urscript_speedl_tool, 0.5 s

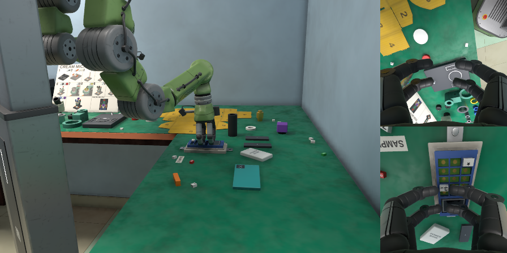R 50 369 1077, 8 100 0, 18 -1 98, 15, tips 18 -15 131, 18 16 131, -18 11 130, -18 -11 130. L -287 198 1489, 0 100 0, -50 0 -87, 34, tips 18 25 130, 18 -25 131, -18 -25 130, -18 25 131. Base. Camera 398, -1 27 96, 100 3 0

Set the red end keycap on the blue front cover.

speedl(in_tool([-0.001, 0.002, -0.011, 0.00, 0.00, 0.00]), a=5) # right
rq_move(228) # right
set_thumb([0.000, 0.000, 0.000]) # right
set_index([0.000, -0.002, 0.000]) # right
set_middle([0.000, 0.000, 0.000]) # right
set_ring([0.000, 0.000, 0.000]) # right
speedl(in_tool([0.000, 0.000, 0.000, 0.00, 0.00, 0.00]), a=5) # left
rq_move(186) # left
set_thumb([0.000, 0.000, 0.000]) # left
set_index([0.000, 0.000, 0.000]) # left
set_middle([0.000, 0.000, 0.000]) # left
set_ring([0.000, 0.000, 0.000]) # left
set_base([0.000, 0.000, 0.000])
